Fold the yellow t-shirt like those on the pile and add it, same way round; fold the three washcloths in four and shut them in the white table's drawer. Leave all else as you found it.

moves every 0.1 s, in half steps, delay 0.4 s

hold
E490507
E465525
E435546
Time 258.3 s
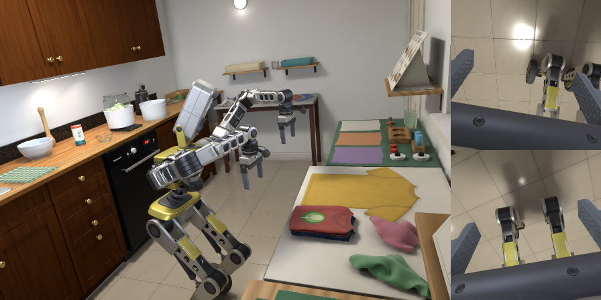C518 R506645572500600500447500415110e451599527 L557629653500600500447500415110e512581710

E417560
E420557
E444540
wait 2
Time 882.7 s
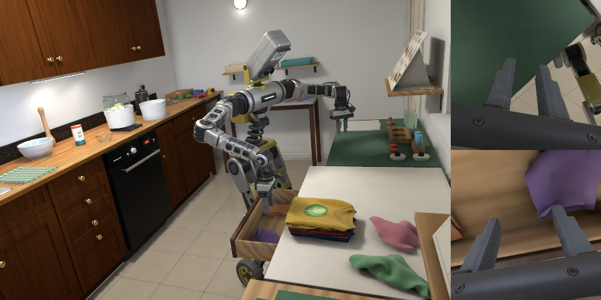C518 R517669557499600497465497406066e461589595 L632640684500600500401500488024e643595754

R499500499
hold
hold
hold
R494508503501500501492
R490518505501500501477
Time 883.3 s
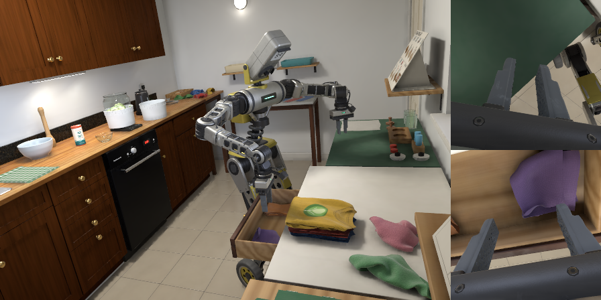C518 R516662550500600500466500406066e463586594 L632640684500600500401500488024e643595754

R487528507
R483534509500500500480
R481540512
R479544513500500500477
R481542512
R482538510
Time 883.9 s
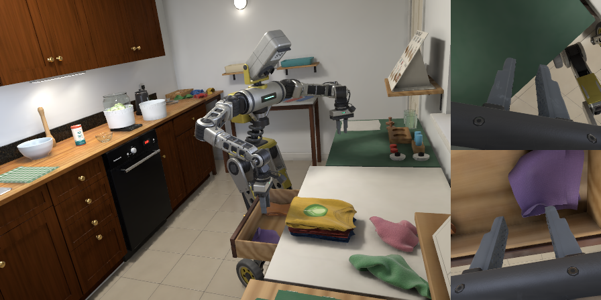C518 R514666551499600500466500406043e463587595 L632640684500600500401500488024e643595754

R483530509
R489522506
R496510504
hold
R500500500500502500500
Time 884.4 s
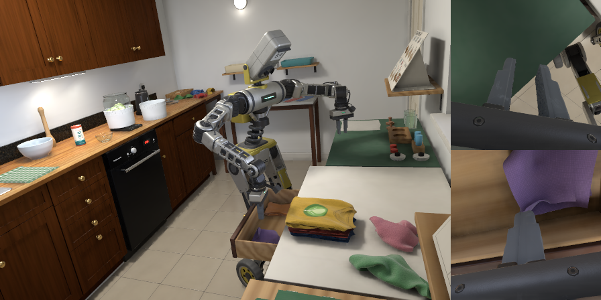C518 R509678554499600500466500406000e460590596 L632640684500600500401500488024e643595754

hold
R500500500
R501502501
R509508503
R516516504
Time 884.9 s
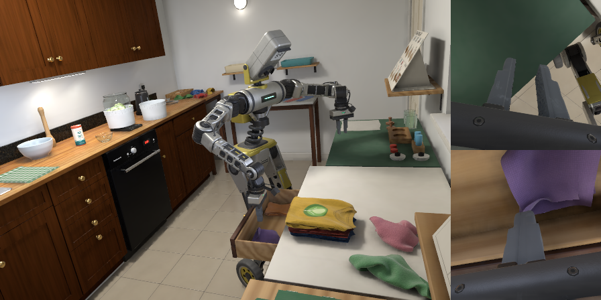C518 R508680555499600500465500406000e460591596 L632640684500600500401500488024e643595754

R517520505
R517520505499498499500
R516518504
R513518504
R510520504
R506520503
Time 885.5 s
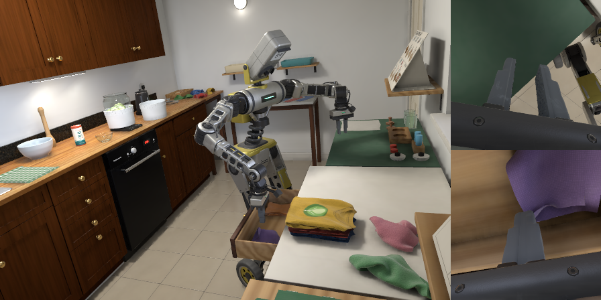C518 R510683556499600500465500406000e462592596 L632640684500600500401500488024e643595754

R504520501
R501522501
R497522503
R494520503
R492516503
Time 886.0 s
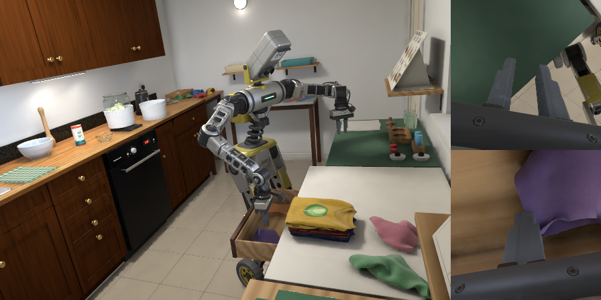C518 R513688557500600500466500406000e465595595 L632640684500600500401500488024e643595754

R492510503
R486506506
R480504509
R475504509
R475504509
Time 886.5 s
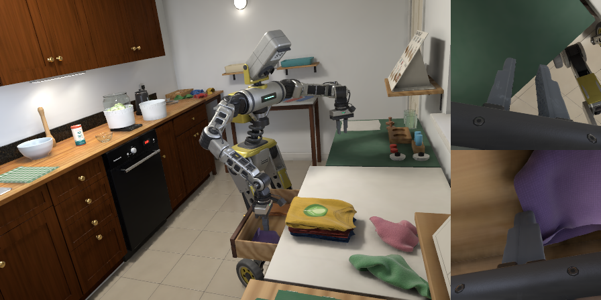C518 R513694557500600500466500406000e467598595 L632640684500600500401500488024e643595754

R475504509
R475506509e486490503
R475506509
R478504509
R480506509
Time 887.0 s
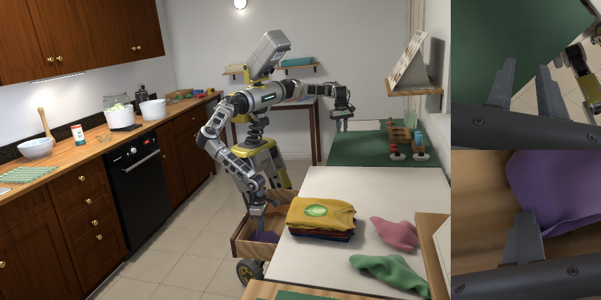C518 R507695559500600500466500406000e463597596 L632640684500600500401500488024e643595754

R486504506
R492494503
R496486502
R500478500
R500472500
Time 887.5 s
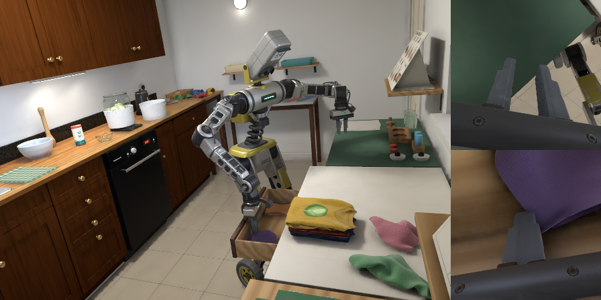C518 R501697562500600500466500406000e459595598 L632640684500600500401500488024e643595754

R500470500
R503472500
R507472498
R511470500
R516470501
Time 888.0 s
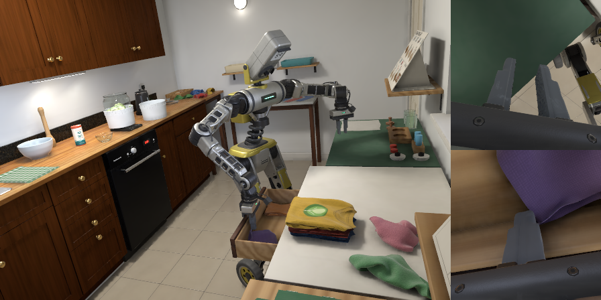C518 R500692562500600500466500406000e456593599 L632640684500600500401500488024e643595754

R518470501
R520470502
R523468502
R523468502
R524470501
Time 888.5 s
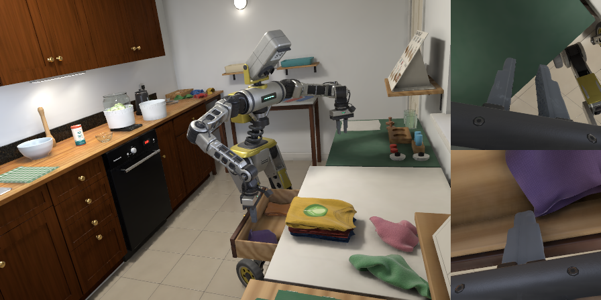C518 R502685562500600500466500406000e454590599 L632640684500600500401500488024e643595754

R516482501
hold
hold
R500484500501498499500
R501468501501496499500
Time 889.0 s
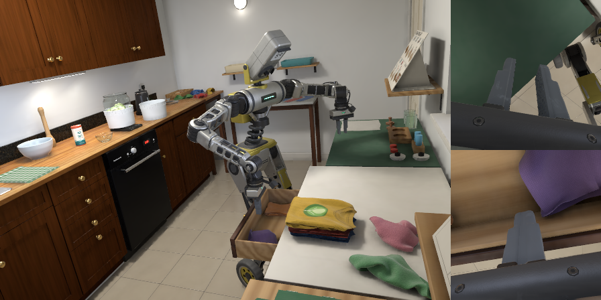C518 R508676563500600500466500406000e454589599 L632640684500600500401500488024e643595754

R501460501500494500500
R503460503500494500513
R504458504500494500500
R507456507500494500500
R509454508500492500500
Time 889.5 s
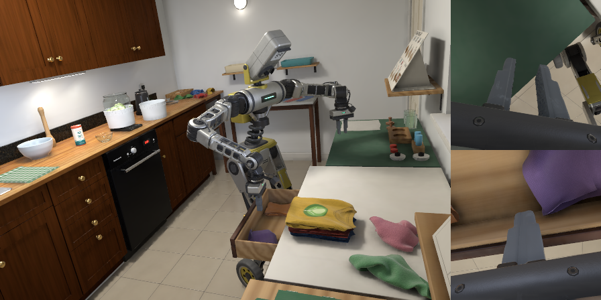C518 R509671563501600500467500406000e453588599 L632640684500600500401500488024e643595754

R512454511500490500500
R513458512500490500500
R516460515501490501513
R523464519501486501500
R533468526500480500500
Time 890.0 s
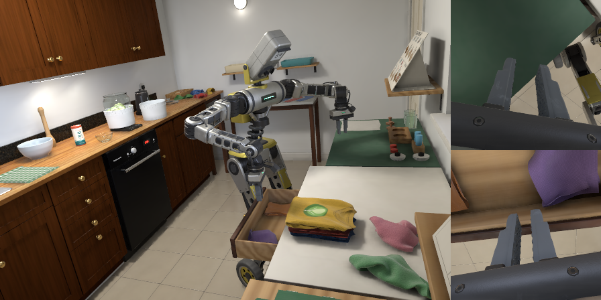C518 R510661564501600500472500404013e451585601 L632640684500600500401500488024e643595754

R545468534500478500500e521492487
R558468541500478500513e531490482
R569470549500478500500e543494478
R577474556501478499500e550496476
R579478559501476499500
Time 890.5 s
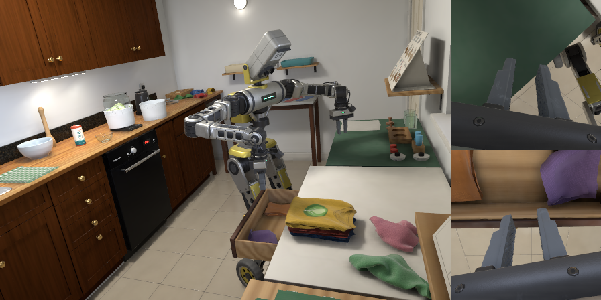C518 R516649569500600500486500401026e452583600 L632640684500600500401500488024e643595754

R582484559500476500512
R579490556500476500500
R575494555500476500500
R568498550500476500500
R565498548500476500500
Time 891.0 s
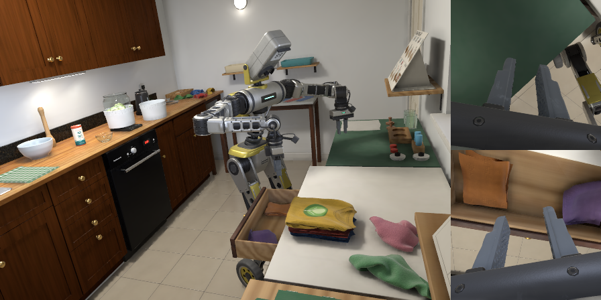C518 R535641583501600500508500400039e464582594 L632640684500600500401500488024e643595754

R563500544501478499500e571496495
R559500542501480499509
R555500541500480500500
R552500538500482500500
R548500534500484500500
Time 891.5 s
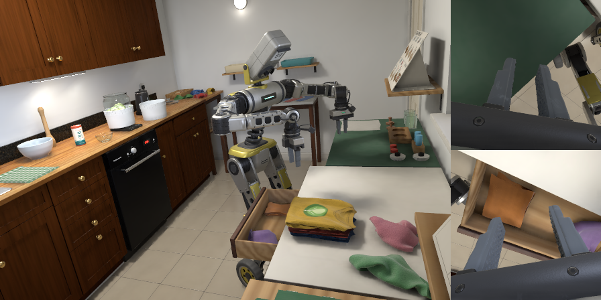C518 R553640596500600500528500404051e483583589 L632640684500600500401500488024e643595754

R543498530500484497500
R539498529500486497500
R535500525500488500500
R532500522500490500500
R530500520500490500506
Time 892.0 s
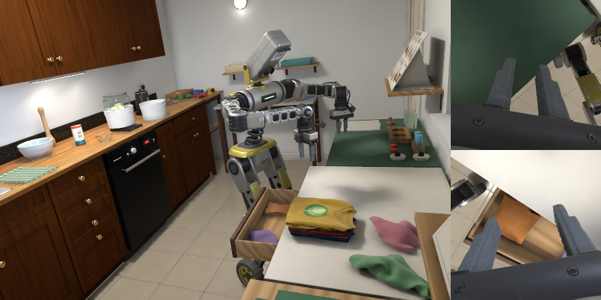C518 R569640606500600500545500411060e500582590 L632640684500600500401500488024e643595754

R527500520500490500500
R525500518500492500500
R513500510
R504500504
R500500500
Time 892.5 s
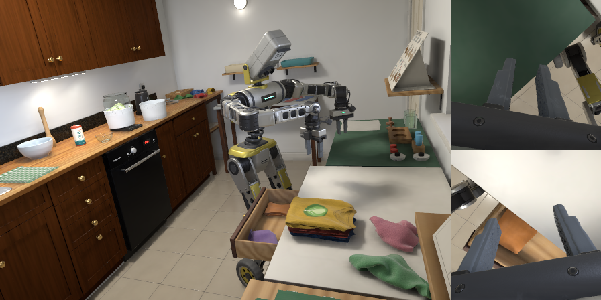C518 R579639613500600500555500417060e511583592 L632640684500600500401500488024e643595754

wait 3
B499500498
R500500500500498500500 B498500492
B495500483
B492500473
B489500464
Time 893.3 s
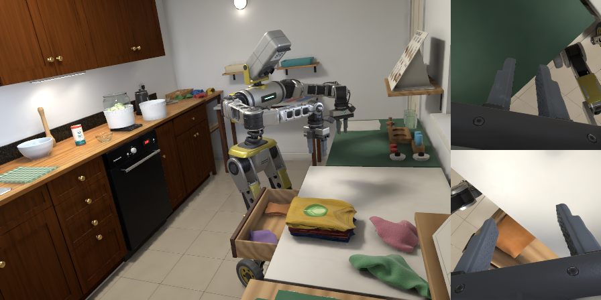C518 R583639616500600500559500419066e515583593 L632640684500600500401500488024e643595754

R498500499e500494500 L498500499 B487501456
R498500499e500492500 B485501449
B483501442
R497500501500502500500 B481501435
L498498499 B480501430
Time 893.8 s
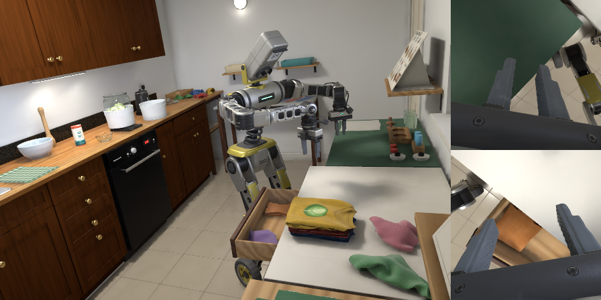C518 R574639614500600500554500416066e503583597 L628640678500600500400500496024e644595747

B479501426
B477502423
B476502420
B476502419
B477502419
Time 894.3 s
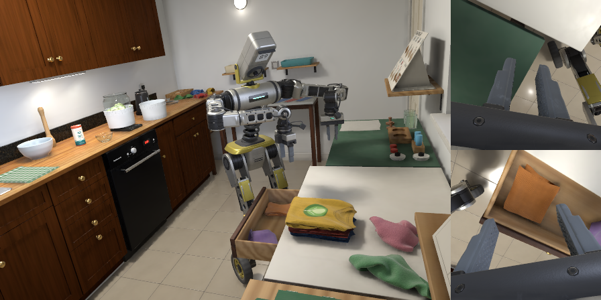C518 R544639613500600500532500405066e472582612 L612640662500600500402500519024e644594726

B477502420
R500500500 B478502422
B478501425
B479501429
B481501434
